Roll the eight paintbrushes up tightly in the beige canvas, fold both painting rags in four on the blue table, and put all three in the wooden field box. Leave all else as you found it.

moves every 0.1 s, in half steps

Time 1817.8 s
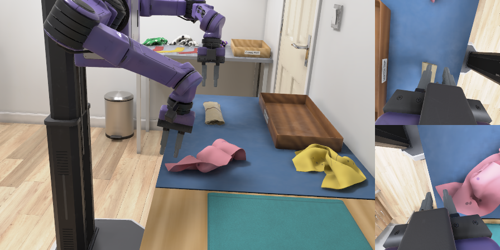C519 R490610509483599501598517496028e440518464 L521581593499597474400500505030e507521689

R501514502501494492500
R500518500501490489500
R500522500501488489500
R500522500499488487500
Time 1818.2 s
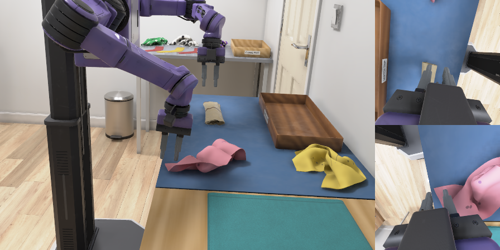C519 R490614509489599500599511502028e439518464 L521581593499597474400500505030e507521689

R500524500499490487500
R502522499501490486500
R502520499501490489500
R500516500501492492500
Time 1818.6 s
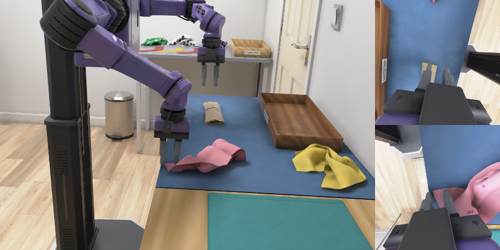C519 R490617509495600500600505507028e438517464 L521581593499597474400500505030e507521689

R501508502500494494500
hold
R500500500
hold
hold
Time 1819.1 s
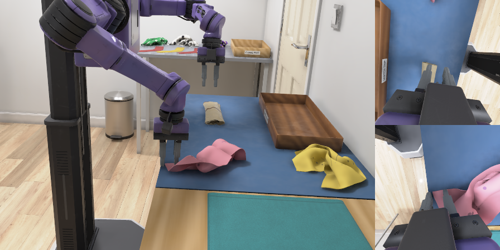C519 R490618509498600500599502510028e438517464 L521581593499597474400500505030e507521689

R500500500500500500496
hold
R501500502500500500496
hold
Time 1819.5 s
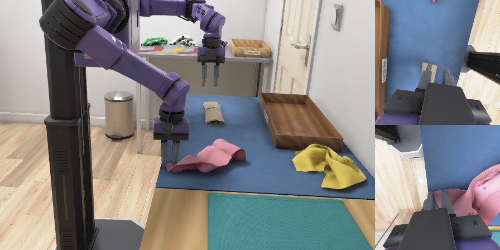C519 R490618510498600500599502510020e438517464 L521581593499597474400500505030e507521689

hold
R500500500
R500500500500502500496
hold
R502500499500500500496
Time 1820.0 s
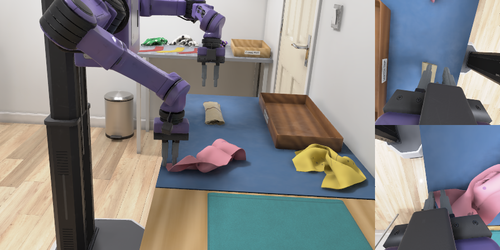C519 R490618510498600500600502509016e438517464 L521581593499597474400500505030e507521689

hold
R503500500500500500497
hold
R501500502500500500497
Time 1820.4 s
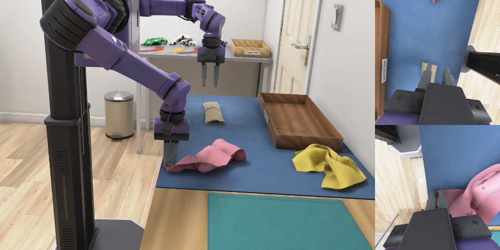C519 R491618509498600500600502509009e438518464 L521581593499597474400500505030e507521689

R500500500
R500500500500500500507
hold
hold
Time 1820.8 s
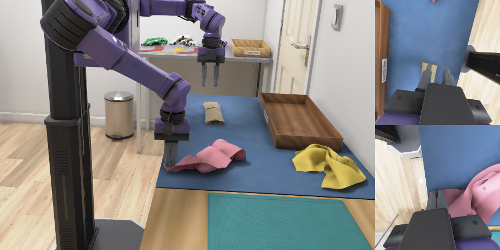C519 R491618509498600500600502509006e438518464 L521581593499597474400500505030e507521689

hold
R500500500500500500497
hold
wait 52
R500494500
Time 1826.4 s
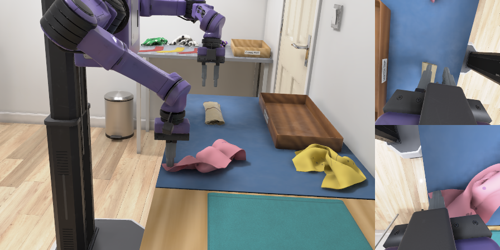C519 R491619509498600500600502509000e438518464 L521581593499597474400500505030e507521689

R500488500500500500510
R503488500499500498500
R503492500499500498512
R504498499
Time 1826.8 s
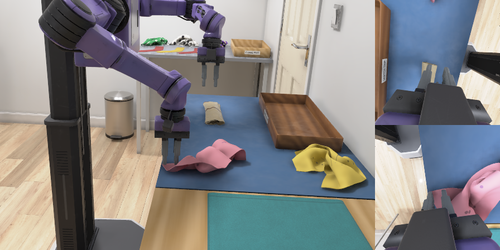C519 R491617509498600500600502509022e437517464 L521581593499597474400501505030e507521689

R504500499500500497509
R506502500
hold
R503504500
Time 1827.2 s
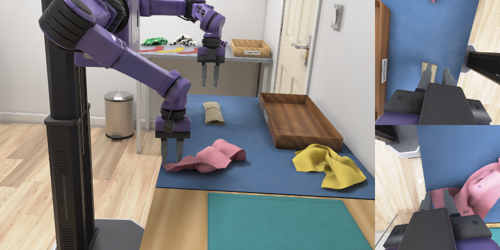C519 R492617509499600500600501509031e437517464 L521581593499597474400500505030e507521689

R500508500
R500510500
R500510500
hold
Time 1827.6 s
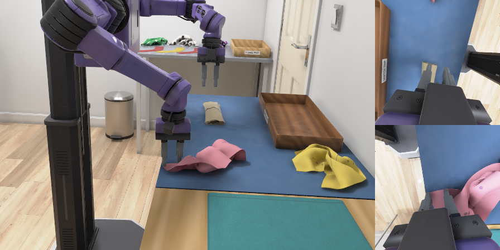C519 R492618509499600500600501509031e438518464 L521581593499597474400500505030e507521689

hold
hold
R500502500500500500496
hold
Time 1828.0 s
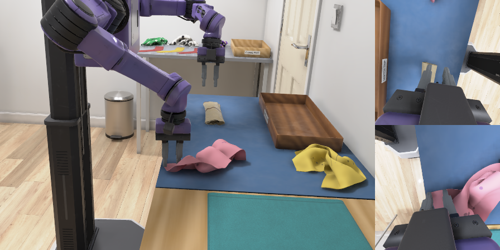C519 R492619509500600500600500509027e438518464 L521581593499597474400501505030e507521689

R500502500500500500497
hold
hold
hold
R498500501500500500496
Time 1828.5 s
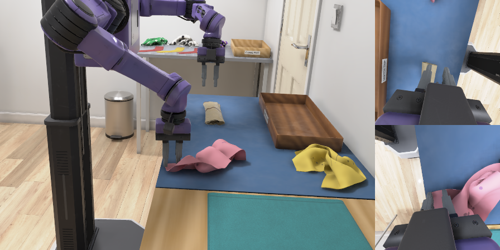C519 R492619509500600500600500509021e438518464 L521581593499597474400501505030e507521689

hold
R497502500500500500497
hold
hold
